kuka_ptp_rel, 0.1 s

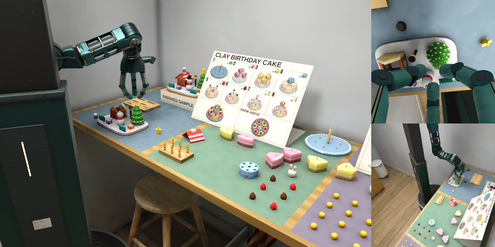R joints 85 5 104 40 -96 111, 182 -333 132, 1 -1 -100, -99 13 -2, 21, tips 0 -19 152, 16 9 152, -17 10 152. Torso joints 793. Base. Camera -928 -189 498, 87 -27 -41, -30 -95 0

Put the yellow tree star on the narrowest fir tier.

PTP_REL {A1 3.68, A2 1.20, A3 -1.64, A4 -0.42, A5 0.25, A6 0.08}
GRIP(21.6)
